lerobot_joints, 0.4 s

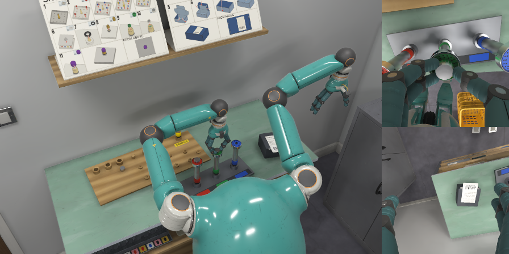R joints 133 23 79 88 61 115 -4, 341 -490 405, 0 0 -100, 0 100 0, 126, tips 0 -75 146, 12 74 147, -12 74 147. L joints 112 33 -68 93 -80 96 -1, 429 -38 193, 0 0 -100, 7 -100 0, 17, tips 0 18 145, 12 -16 147, -12 -16 146. Torso joints 451. Base. Camera -671 374 1376, 72 -19 -67, -26 -96 -1
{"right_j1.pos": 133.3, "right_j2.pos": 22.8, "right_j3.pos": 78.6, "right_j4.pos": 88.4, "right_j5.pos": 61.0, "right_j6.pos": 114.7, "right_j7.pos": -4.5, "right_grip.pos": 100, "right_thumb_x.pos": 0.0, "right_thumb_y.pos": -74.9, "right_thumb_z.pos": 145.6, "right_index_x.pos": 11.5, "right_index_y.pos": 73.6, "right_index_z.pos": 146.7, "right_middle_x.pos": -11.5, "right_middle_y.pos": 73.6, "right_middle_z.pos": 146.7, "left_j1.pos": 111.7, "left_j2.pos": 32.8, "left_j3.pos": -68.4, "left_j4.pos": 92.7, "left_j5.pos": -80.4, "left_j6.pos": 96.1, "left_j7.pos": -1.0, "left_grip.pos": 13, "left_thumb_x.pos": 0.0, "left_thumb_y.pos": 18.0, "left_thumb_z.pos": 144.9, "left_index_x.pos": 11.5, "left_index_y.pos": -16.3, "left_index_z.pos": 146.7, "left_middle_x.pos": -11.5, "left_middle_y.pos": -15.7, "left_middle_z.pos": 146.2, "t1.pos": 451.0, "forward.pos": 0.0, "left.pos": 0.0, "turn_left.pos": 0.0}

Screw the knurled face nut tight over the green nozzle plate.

{"right_j1.pos": 133.0, "right_j2.pos": 22.7, "right_j3.pos": 78.7, "right_j4.pos": 88.4, "right_j5.pos": 61.1, "right_j6.pos": 114.6, "right_j7.pos": -4.4, "right_grip.pos": 100, "right_thumb_x.pos": 0.0, "right_thumb_y.pos": -74.9, "right_thumb_z.pos": 145.6, "right_index_x.pos": 11.5, "right_index_y.pos": 73.6, "right_index_z.pos": 146.8, "right_middle_x.pos": -11.5, "right_middle_y.pos": 73.6, "right_middle_z.pos": 146.8, "left_j1.pos": 110.1, "left_j2.pos": 32.2, "left_j3.pos": -66.6, "left_j4.pos": 92.9, "left_j5.pos": -81.7, "left_j6.pos": 97.4, "left_j7.pos": -49.5, "left_grip.pos": 1, "left_thumb_x.pos": 0.0, "left_thumb_y.pos": 5.6, "left_thumb_z.pos": 140.1, "left_index_x.pos": 11.5, "left_index_y.pos": -5.5, "left_index_z.pos": 142.9, "left_middle_x.pos": -11.5, "left_middle_y.pos": -7.7, "left_middle_z.pos": 143.4, "t1.pos": 451.9, "forward.pos": 0.0, "left.pos": -0.1, "turn_left.pos": 0.0}
